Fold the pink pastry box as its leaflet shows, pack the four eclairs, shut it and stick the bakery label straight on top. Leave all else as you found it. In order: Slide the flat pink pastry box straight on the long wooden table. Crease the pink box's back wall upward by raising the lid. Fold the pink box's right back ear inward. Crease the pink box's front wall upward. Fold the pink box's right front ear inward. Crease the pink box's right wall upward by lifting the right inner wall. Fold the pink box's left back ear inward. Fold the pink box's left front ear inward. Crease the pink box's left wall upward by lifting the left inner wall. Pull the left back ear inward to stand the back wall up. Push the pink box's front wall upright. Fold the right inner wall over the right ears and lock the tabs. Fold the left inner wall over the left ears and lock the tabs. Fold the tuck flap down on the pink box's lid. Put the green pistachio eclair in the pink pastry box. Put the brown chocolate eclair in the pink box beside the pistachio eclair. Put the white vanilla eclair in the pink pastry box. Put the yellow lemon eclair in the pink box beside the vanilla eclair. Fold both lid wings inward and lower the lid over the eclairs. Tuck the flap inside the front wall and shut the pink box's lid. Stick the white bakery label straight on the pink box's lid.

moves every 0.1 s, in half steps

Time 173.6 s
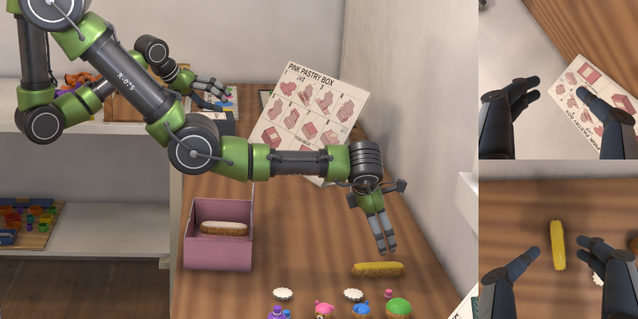C521 R585686620535593505512500401054t500464645i512535647m488535647e482624594 L492646739590541488477570567053t500536645i512465647m488465647e380648693

hold
hold
R497524502t500502500i500498500m500498500
R497548502500498500500t500505499i500495499m500495499
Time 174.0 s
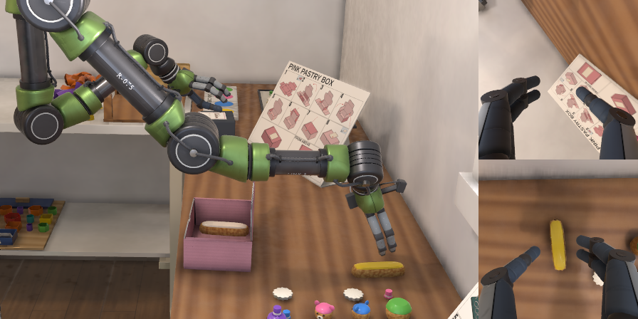C521 R585687620536593504512500401053t500464645i512535647m488535647e482623594 L492645739590541488477570567053t500536645i512465647m488465647e380648693

R495568503500496500500t500502500i500498500m500498500
R494572502t500505499i500496499m500496499
R494566502t500501500i500499500m500499500
R494556499500498500500t500505499i500496499m500496499
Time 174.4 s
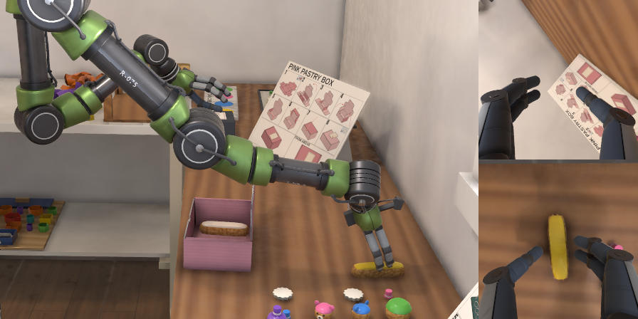C521 R585698620535593505514500401045t500469645i512531646m488531646e485621594 L492646739590541488477570567053t500536645i512465647m488465647e380648693

R496534500t500499501i500500501m500500501
Ri500501500m500501500
R497504499t500498501i500501500m500501500
Rt500504500i500495500m500496500
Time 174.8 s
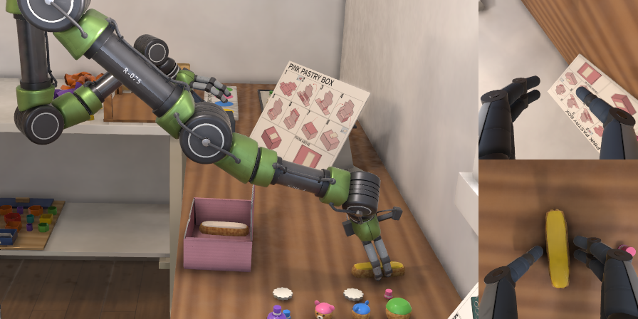C521 R585703620535593505515500401045t500468646i512531647m488531647e487618594 L492646739590541488477570567053t500536645i512465647m488465647e380648693

Rt500505500i500495500m500495500
Rt500505500i500495500
R496498500t500505500i500495500m500495500
Rt500505500i500495500m500495500
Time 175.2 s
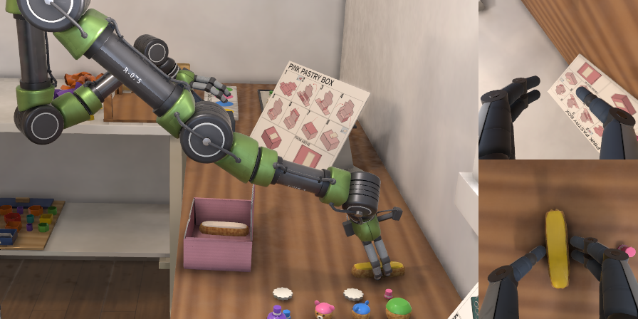C521 R585703620535593505515500401035t500473646i512526647m488526647e488618594 L492646739590541488477570567053t500536645i512465647m488465647e380648693

Rt500505500i500495500m500495500
Rt500505500i500495500m500495500
Rt500501500i500499500m500499500
Rt500504498i500497499m500497499
Rt500506498i500496499m500496499
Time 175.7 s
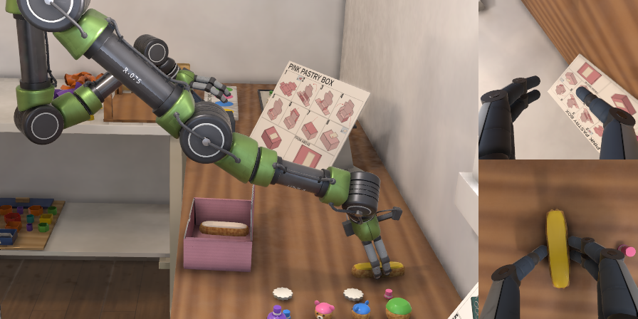C521 R585703620535593505515500401029t500476646i512523647m488523647e488618594 L492646739590541488477570567053t500536645i512465647m488465647e380648693

Rt500507498i500495499m500495499
hold
Rt500505499
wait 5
R497496502
hold
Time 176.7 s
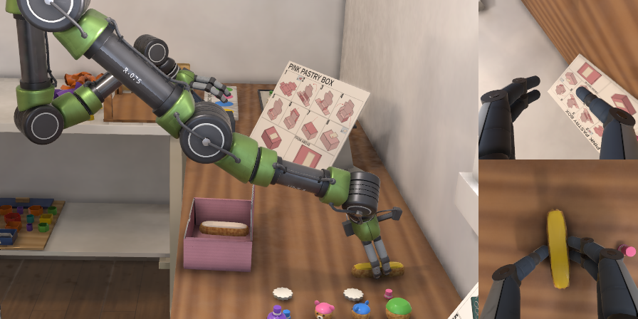C521 R585703620535593505515500401026t500479645i512521647m488522647e488618594 L492646739590541488477570567053t500536645i512465647m488465647e380648693

hold
hold
hold
R497484499
R496466498498502501500
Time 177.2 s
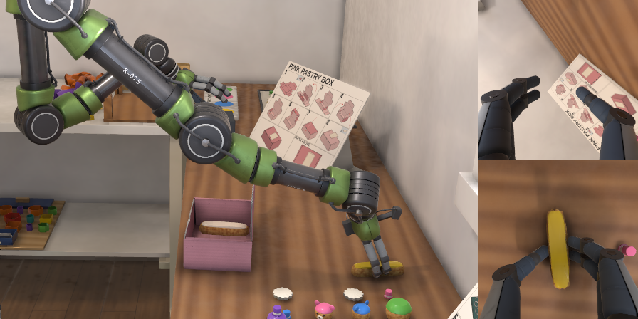C521 R585702620535594505515500401025t500479645i512521647m488522647e487618594 L492646739590541488477570567053t500536645i512465647m488465647e380648693

R485432491492508505500
R465404479484516512500
R434406459480520517500
R405426437479524518500
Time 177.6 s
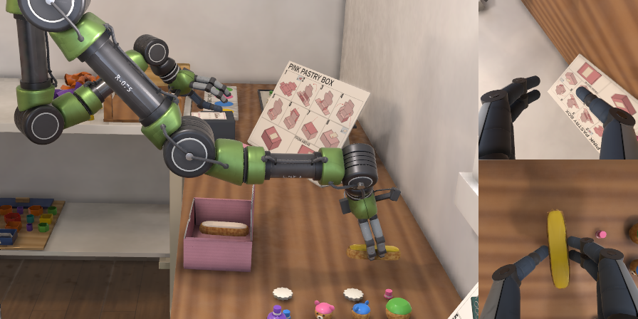C521 R579689616529596496508493401025t500479645i512521647m488522647e479626595 L492646739590541488477570567053t500536645i512465647m488465647e380648693

R383452421480524517500
R373468413481524515500
R369476410483522514500
R367480412486520511500i500495498m500495499
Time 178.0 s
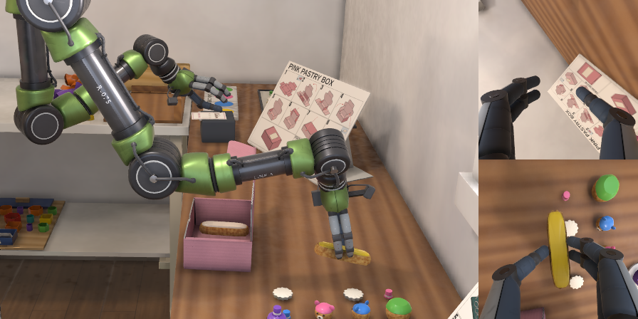C521 R559683603520596483496484401025t500479645i512521647m488522647e463636592 L492645739590541488477570567053t500536645i512465647m488465647e380648693

R368482409487520509500
R366482410489518505500
R366482410491518504500
R366482413491516501500
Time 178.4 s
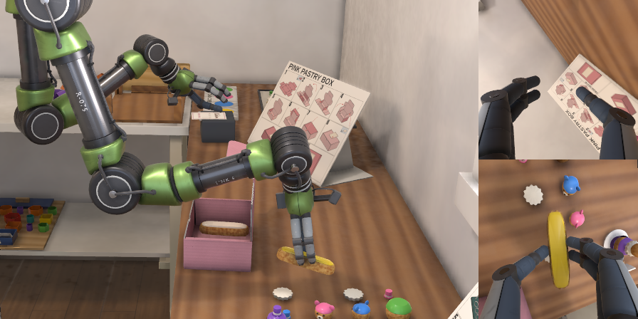C521 R538681589516596476487478403024t500479645i512519646m488521647e446644589 L492646739590541488477570567053t500536645i512465647m488465647e380648693

R363480424493516500500
R359480443493514497500
R360480485495514496500t500505499i500498500
R364480532497512492500
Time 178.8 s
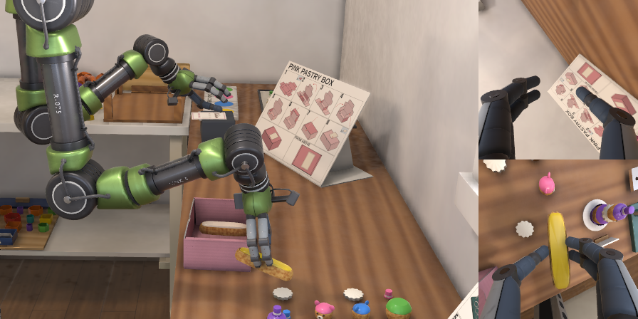C521 R516677581516595472478476405024t500479645i512519646m488521647e425647589 L492645739590541488477570567053t500536645i512465647m488465647e380648693

R379482578501512490500
R394484608505512485500
R405486623510512482500
R412486630512512478500
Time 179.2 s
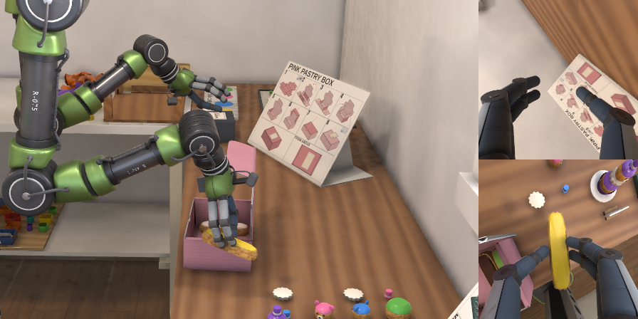C521 R500675598522594473470480407024t500479645i512519646m488521647e403646589 L492646740590541488477570567053t500536645i512465647m488465647e380648693

R419488633514510474500
R429488638513506473500
R446492642514498470500
R464498644512486466500
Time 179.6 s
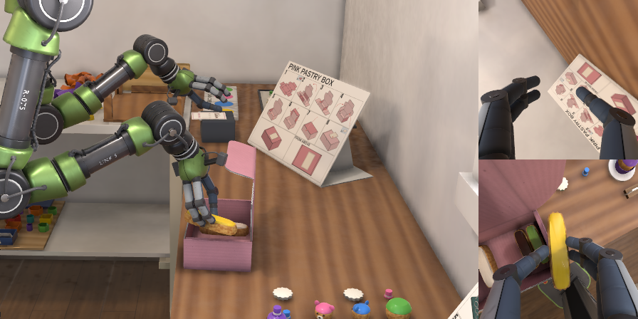C521 R490673620535591478465491407024t500479645i512519646m488521647e391642576 L492645739590541488477570567053t500536645i512465647m488465647e380648693

R486504637510472467500
R502514629508458469500
R515526631507452474500
R517538627505454482500
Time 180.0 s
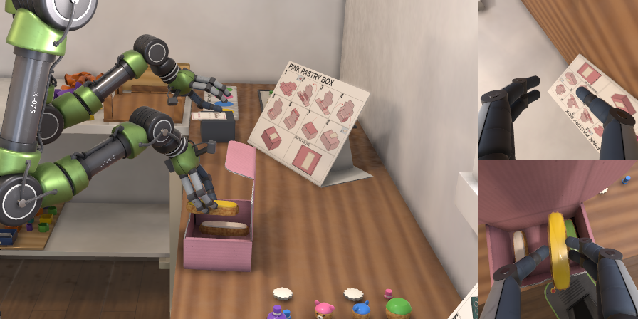C521 R490676641553584491485499401024t500479645i512519646m488521647e397642568 L492646739590541488477570567053t500536645i512465647m488465647e380648693

R514534596504466491500
hold
R504510521
hold
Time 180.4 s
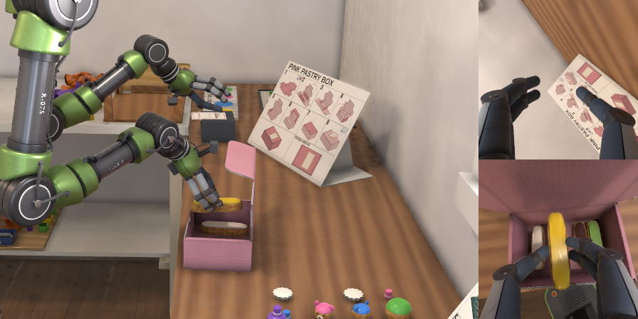C521 R492679651556583497496500400024t500479645i512519646m488521647e402644571 L492646740590541488477570567053t500536645i512465647m488465647e380648693

hold
Ri500499500m500494498
hold
hold
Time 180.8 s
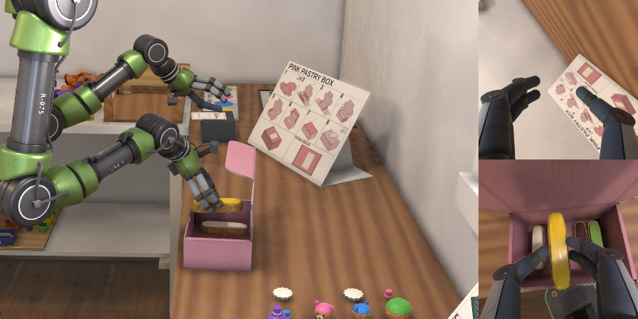C521 R492679651556583498496500400024t500479645i512519646m488521647e402644572 L492646739590541488477570567053t500536645i512465647m488465647e380648693

R501498497
hold
hold
hold
hold
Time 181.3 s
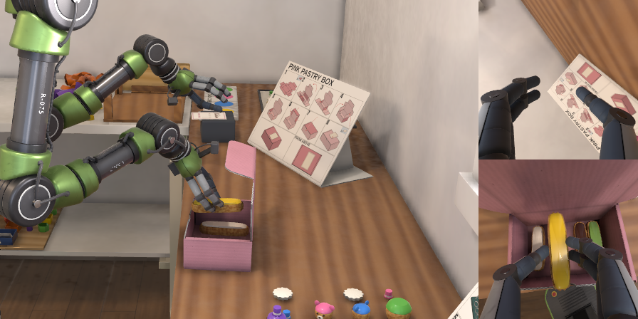C521 R492679651556583498496500400024t500479645i512519646m488521647e402644572 L492646739590541488477570567053t500536645i512465647m488465647e380648693

R504510500499500503500
R510522501500502504500
R514532500500502507500
R515538502501502509500
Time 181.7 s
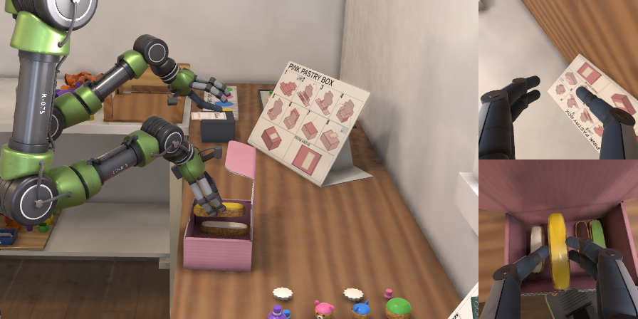C521 R494683651554584497495500400024t500479645i512519646m488521647e403645573 L492646739590541488477570567053t500536645i512465647m488465647e380648693

R516554499501502513500
R513572499501502521500
R511580498501502528500
R508578497501500531500
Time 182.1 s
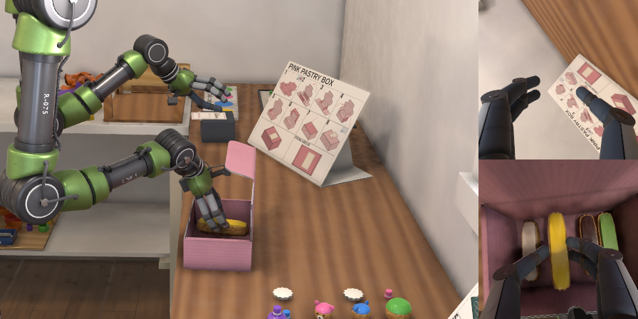C521 R496694651543590497494500400024t500479645i512519646m488521647e405646578 L492646739590541488477570567053t500536645i512465647m488465647e380648693

R504562500501500523500
R502546499501500513500t500503499m500496499
R499526498t500501500i500499500m500499500
Rt500499500i500501500m500501500
